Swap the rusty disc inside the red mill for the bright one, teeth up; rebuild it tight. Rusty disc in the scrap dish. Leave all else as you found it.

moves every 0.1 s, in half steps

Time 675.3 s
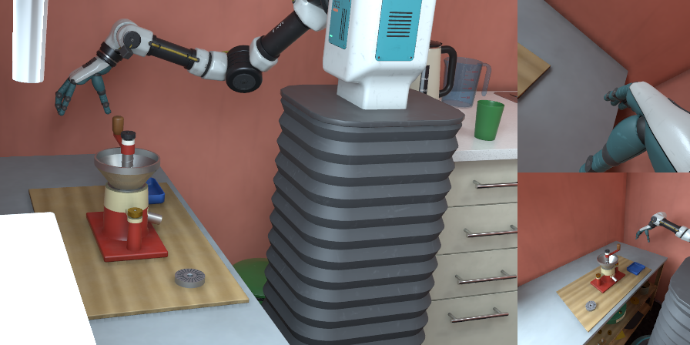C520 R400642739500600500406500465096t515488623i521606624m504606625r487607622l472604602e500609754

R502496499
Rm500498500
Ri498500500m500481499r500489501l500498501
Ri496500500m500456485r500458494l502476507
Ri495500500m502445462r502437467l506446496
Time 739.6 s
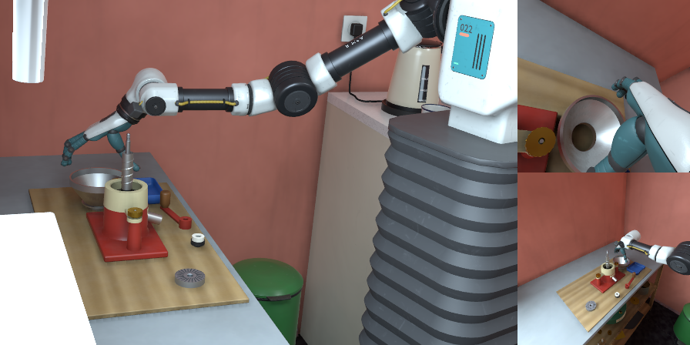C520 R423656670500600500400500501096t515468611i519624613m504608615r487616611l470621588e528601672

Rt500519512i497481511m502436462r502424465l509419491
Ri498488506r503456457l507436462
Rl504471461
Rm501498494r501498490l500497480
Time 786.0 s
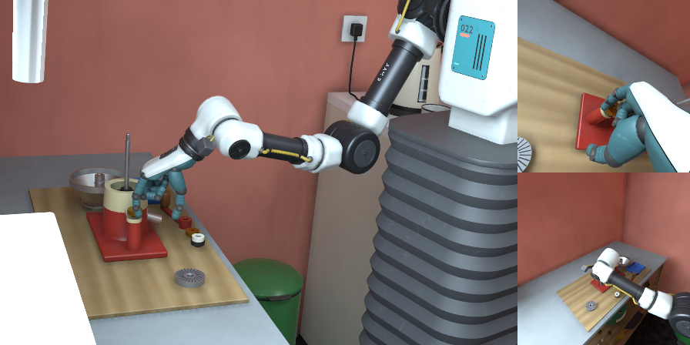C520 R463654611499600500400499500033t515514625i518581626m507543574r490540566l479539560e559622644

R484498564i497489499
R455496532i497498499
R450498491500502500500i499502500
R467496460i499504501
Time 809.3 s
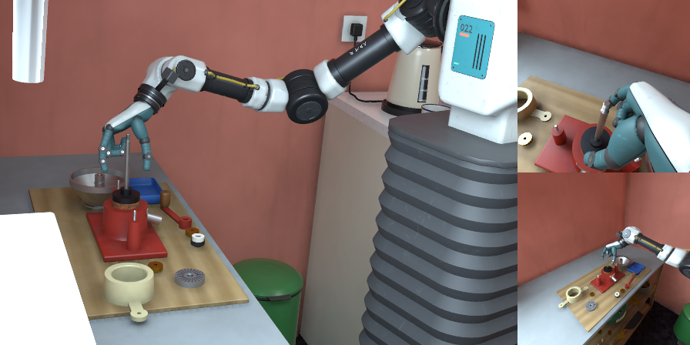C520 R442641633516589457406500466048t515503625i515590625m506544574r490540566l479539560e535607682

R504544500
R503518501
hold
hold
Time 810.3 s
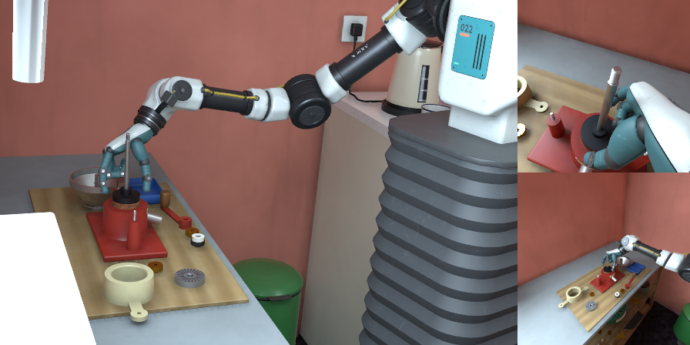C520 R442652633516589457406500465048t515503625i515590625m506544574r490540566l479539560e536609679

R502512499
R503504501
hold
Rt500505500i500493500
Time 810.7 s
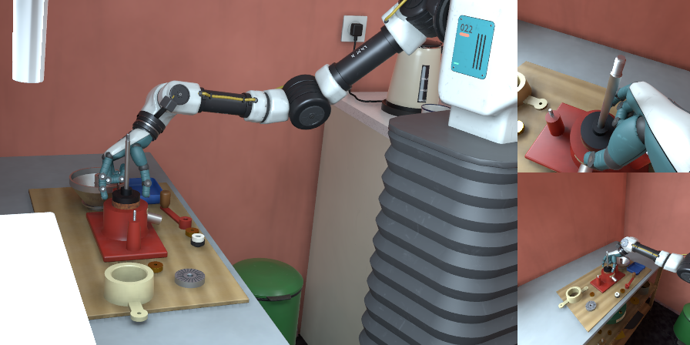C520 R442654633516589458406500465048t515503625i515590625m506544574r490540566l479539560e536609679

Rt500511500i500487500
Ri500487500
Rt500510500i500488500
Rt500502500i500497500
Rt501510499i501490499m500500497r500500498l500500498
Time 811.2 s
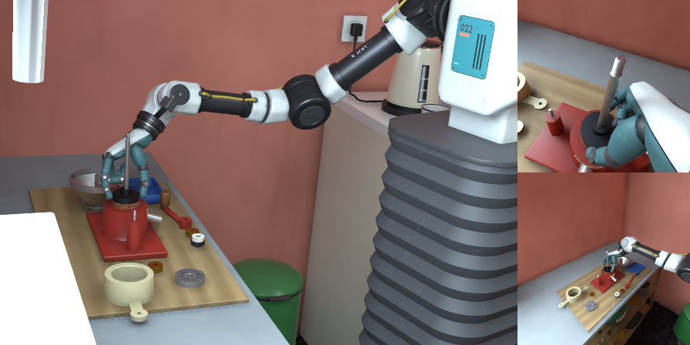C520 R442654633516589458406500465037t514510625i515579626m506544574r490540566l479539559e536609679

Rt502518498i502483497r500500497l501500497
Rt502519498i502481497m500500497
Rt501522497i502479496m500500497r500500497l501501497
Ri502479496m500500497r500500497
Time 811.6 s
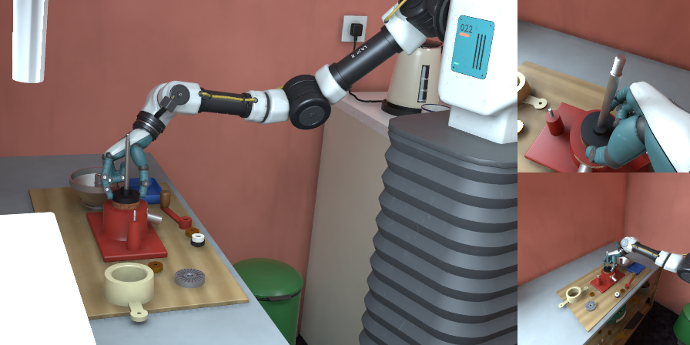C520 R442654633516589458406500465034t515511625i515578625m506544570r490540562l479540556e536609679

Rm500500497l500500498
Rm500500497r500500497l500500498
hold
Ri502479496m500500497r500501497l500501498
R504488498
R504476498m500500497l500501498
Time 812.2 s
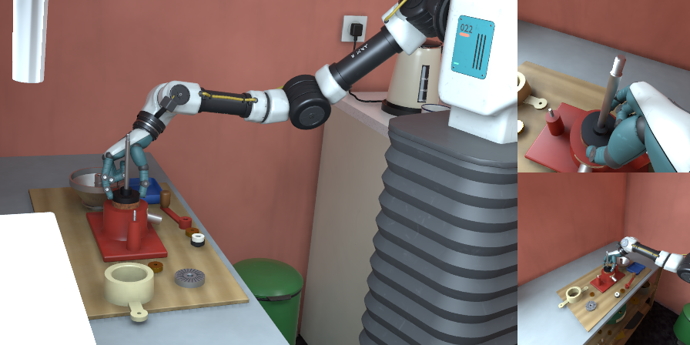C520 R442654633516589458406501465034t515512625i515578625m506544565r491541558l479541553e536609679

R502452499m500501498r499501499
R503428501
R504410500
R504404500t502521497r500501499l500501499
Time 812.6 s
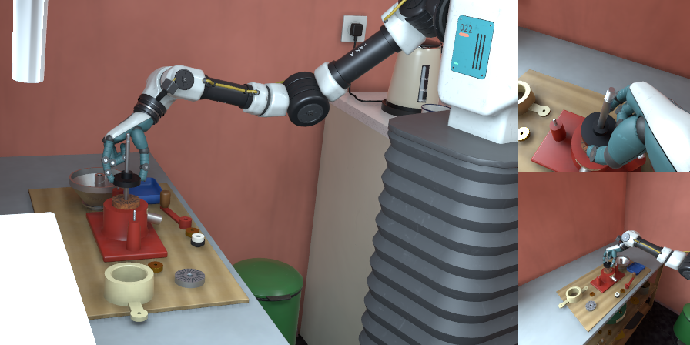C520 R442643633516589458406500465033t514512624i515577625m506545563r490542557l478541551e535608682

R502404499
R502406499
R504408498
R504408498
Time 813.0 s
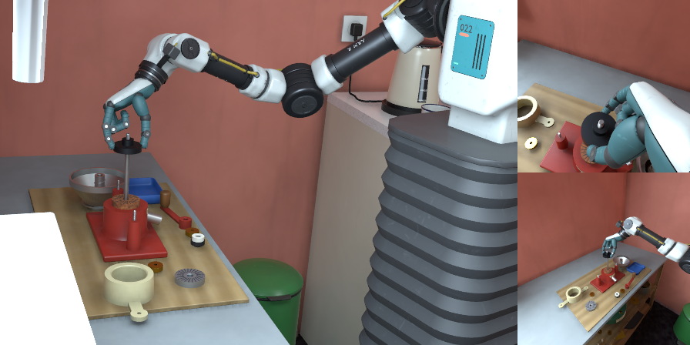C520 R442625633516589458406500465033t514513624i515577625m506545563r490542556l478542551e532603684

R509418496
R519436489
R537470480
R554504468500498500500
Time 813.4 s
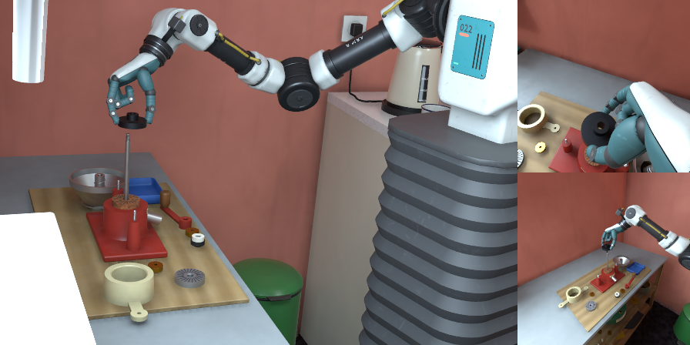C520 R445613631516589458406500465033t514513624i515577625m506545563r490542556l478542551e531601686

R568538460500496500500
R573560458500494500500
R574574455
R571582457500496500500
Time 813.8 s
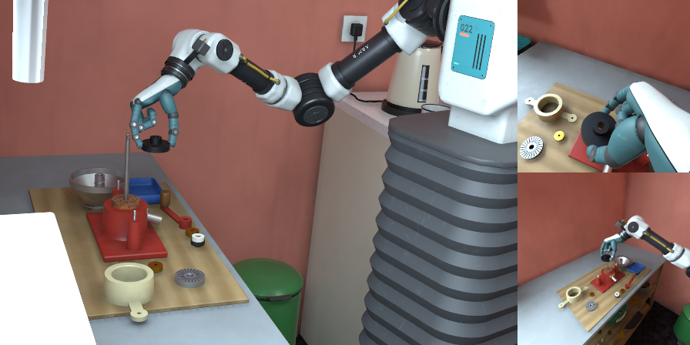C520 R459624623517589458407500462033t514513624i515577625m506545563r490542556l478542551e541611687

R569584457498494501500
R568586460500494500500
R567586463500496500500
R561588465500496500500
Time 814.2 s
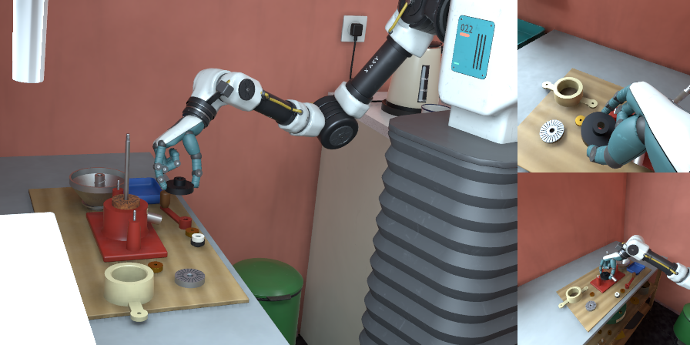C520 R472642615518589459409500459033t514513624i515577625m506545563r490542556l478542551e554622682

R552594469500496500500
R542602476
R532602482500498500500
R519594489
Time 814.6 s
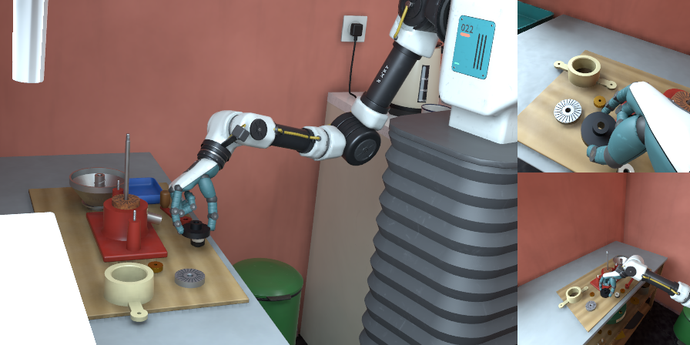C520 R481663610519589459409500457033t514513624i515577625m506545563r490542556l478542551e566628676

R510574493
R506552498
R504528498
R502512499
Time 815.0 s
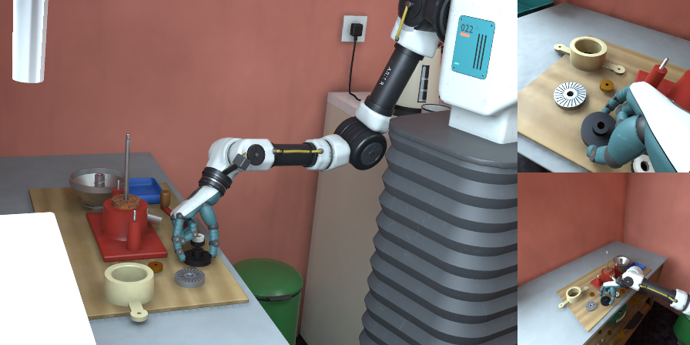C520 R482675610519589459410500457033t514513624i515577625m506545563r490542556l478542551e568629673

R502502499
R503500501
hold
hold
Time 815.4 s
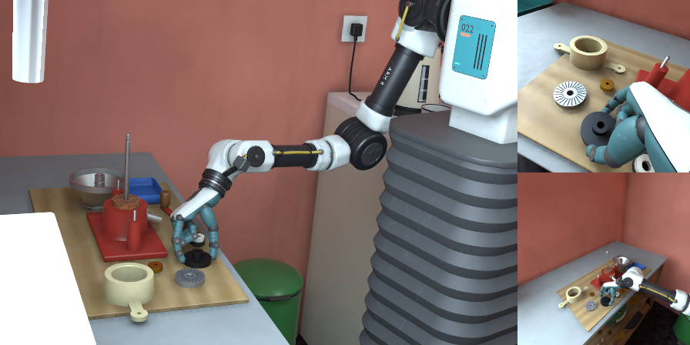C520 R482676610519589459410500457033t516513625i515577625m506545563r490542556l478542551e568629673

R502496499
hold
hold
hold
R502496499
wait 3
Rt500514499i501486498
Rt500504500i500496500
Rt500499500i500501500
Rt500497500i500503500
R502498499t500495500i500506500m500500501
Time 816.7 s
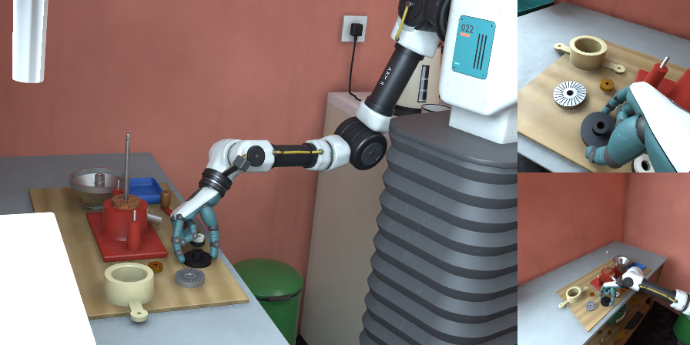C520 R482676610519589459410500457036t515510625i515579625m506545563r490542556l478542551e568629673

Rt500490500i501513500m500499505r500498503l500499501
Rt500494500i501510500m500498507r500498506l501498505
Ri500505500m500499507l501497505
R502494499m500500506l501498506
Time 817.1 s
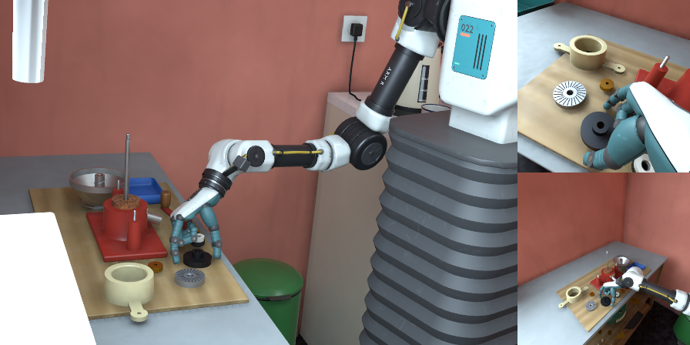C520 R482676610519589459410500457048t515503625i515590626m506543570r490540561l479540555e568629673

R502482499t500501500r500500502l500500503
R501470502t500504500i500496500m500500503r500500504l500500504
R495458519500502500500
R487450540500504500500t499499500i500501500m500500501
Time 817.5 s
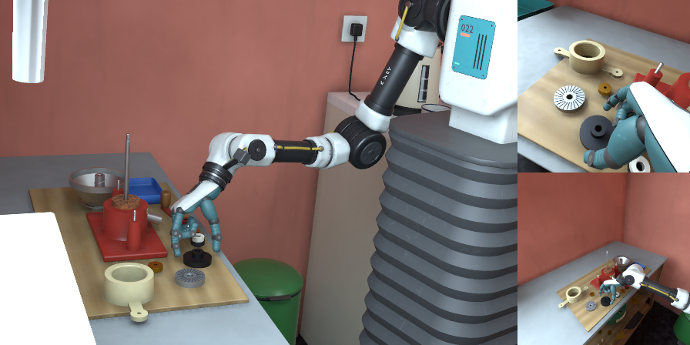C520 R482671611519589459409500458044t516506625i515587626m506543574r490540565l479539559e567629675

R475446569500506500500t499505500i500495500m500500499l500500499
R467444590500508500500t500499500i500501500m500501500l501500500
R465446600500510500500t500507500i500492500m500500499r500500499l500500499
R463444601500510500500t500499500i500499500m500500501r500500501l500500501
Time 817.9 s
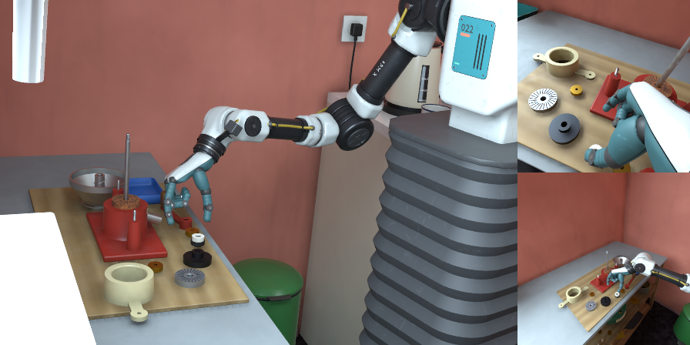C520 R475661628517589458407500463042t515507625i515585626m506544574r490540566l479539559e562622694

R460446600500510500500t500507500i500492500m500500499r500500499l500500499
R454448591500510500500t500498500i500504500m500500501r500500501l500500501
R444454572500512500500
R429462543500514500500
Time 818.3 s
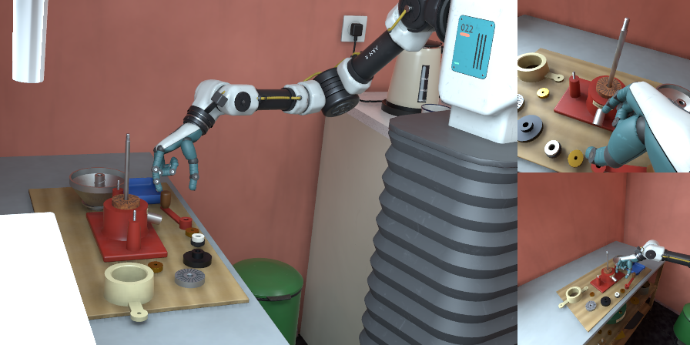C520 R466651646514589457405500470040t515509625i515584626m506543574r490540566l478539560e554608711

R419476500500514500500
R416492462500514500500
R422504435501512502500
R437510429501510502500
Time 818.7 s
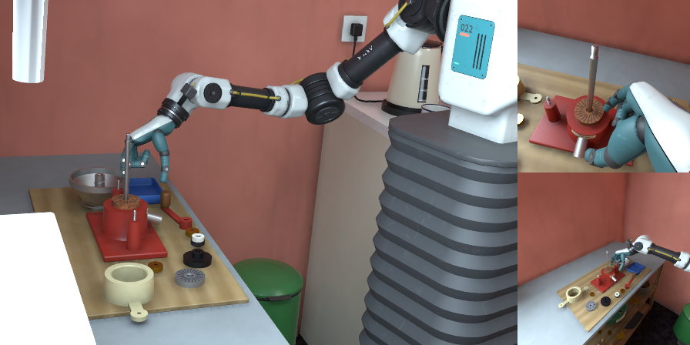C520 R449649642510589455402500479042t515508625i515586626m506543575r490540566l478539560e545612694

R458508442
R477504462503504501500
R490500482
R499498494
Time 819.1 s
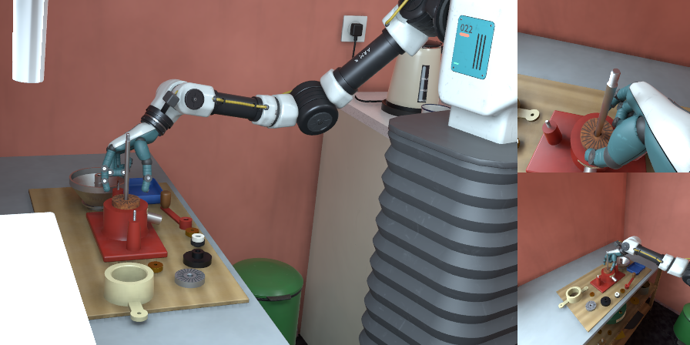C520 R442651633508589456402500482042t515508625i515586626m506543575r490540566l478539560e541613681

hold
hold
hold
R504504498
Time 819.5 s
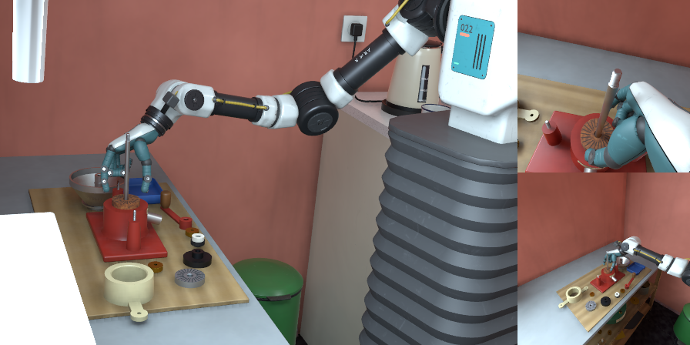C520 R442651633508589456402500482042t515508625i515586626m506543575r490540566l478539560e541613680

R504512500498500501500
R504522500
R504524500
R504520498
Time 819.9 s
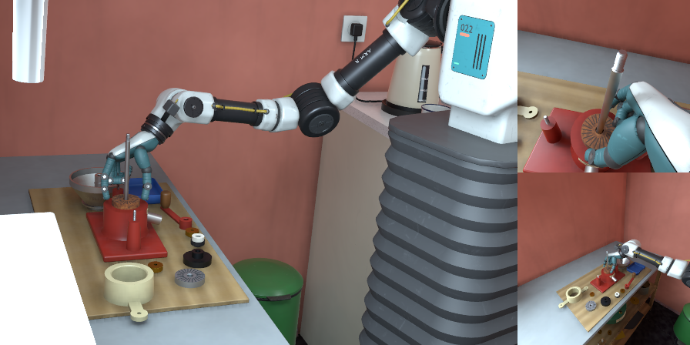C520 R443656633508589455402500482042t515508625i515586626m506543575r490540566l478539560e541614680

R503514501
hold
hold
R504498498
Rt499510500i500490500
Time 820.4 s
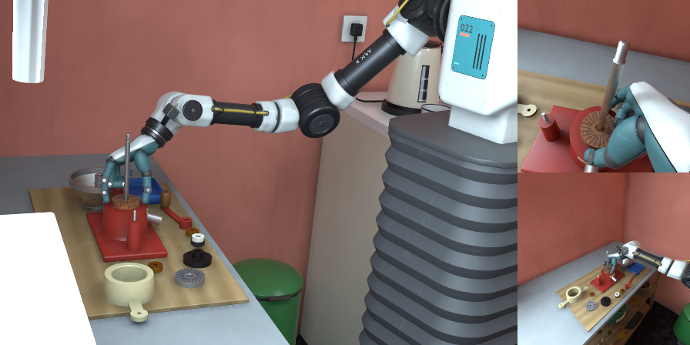C520 R443657633508589455402500482042t515507625i515586626m506543575r490540566l478539560e541614679

R504498498
Rt499510500i500490500
Rt499498499i500499499
Rt500505499i501492499m500500498r500500499l501500499
R502498499500500500500t501513498i502484497m500500497r500500497l501500497
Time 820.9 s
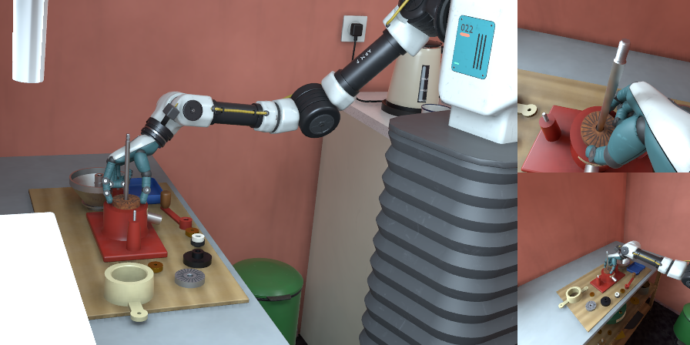C520 R443657633508589455402500482035t516512624i515579625m506543574r490540566l479539560e541614679

Rt500520497i502480496m500500497
Rm500500497r500500497l501500497
Rt500521497i502479496m500500497r500500497l501500497
Rm500500497r500500497
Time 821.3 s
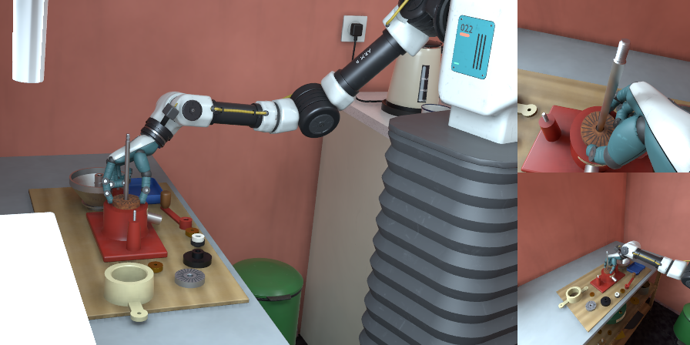C520 R443657633508589455402500482032t516513624i515577625m506544570r490540562l479539556e541614679

Rm500500497r500500497l500500498
Rm500500497r500500497l500500498
hold
Rm500500497r500501497l500501498
R504482500
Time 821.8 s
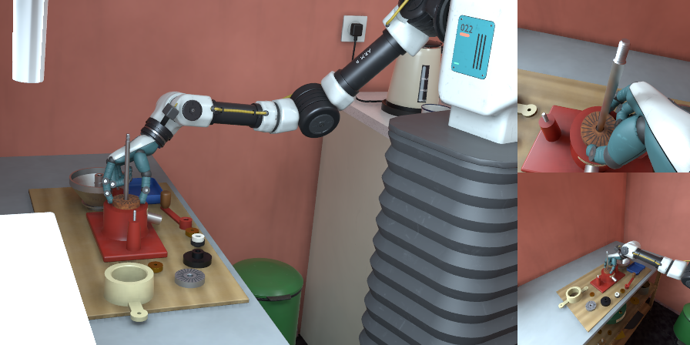C520 R443657633508589455402500482032t515513624i515577625m506544565r490540558l479540553e541614679

R504462500
R502432499t502520497i502478496m500501498r499501499l500501499
R502410499
R504398498
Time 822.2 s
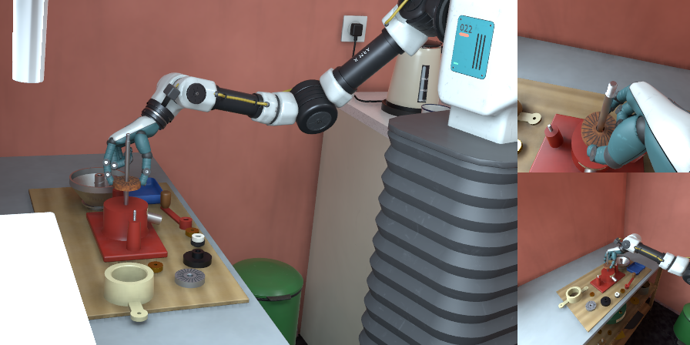C520 R443644633508589455402500482032t515513624i514577625m506545563r490541557l478541551e540612682

R504398500m500501499r500502499l500501499
R502400499
R502398499
R504400500
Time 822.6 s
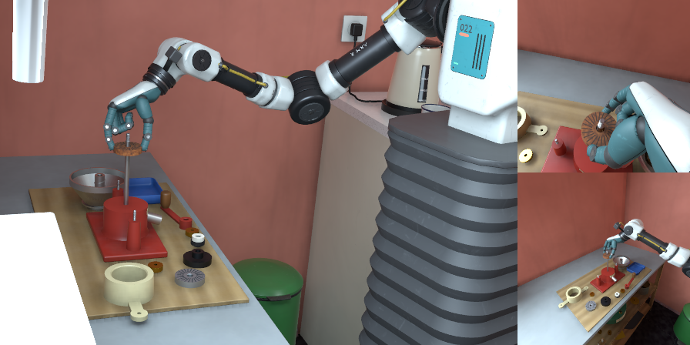C520 R443625633508589455402500482033t515513624i514577625m506545562r490543556l478542551e537608685

R505406502
R506426513500502500500
R504448529500506500500
R502482556499512498500
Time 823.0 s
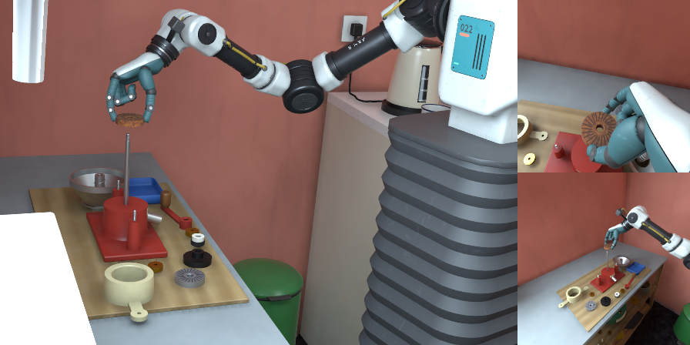C520 R443613637507589455401500485033t515513624i514577625m506545562r490543556l478542551e533603689

R503512577499516498500
R505538592500520500500
R505554593499522503500
R506564589498524501500
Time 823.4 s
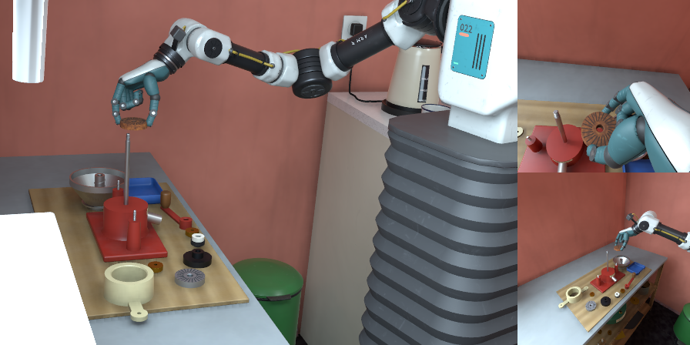C520 R443622655500589454400500499033t515513624i514577625m506545562r490543556l478542551e539599707

R504568585500524500500
R505572583500522500500
R503574584501522502500
R504574585500522500500
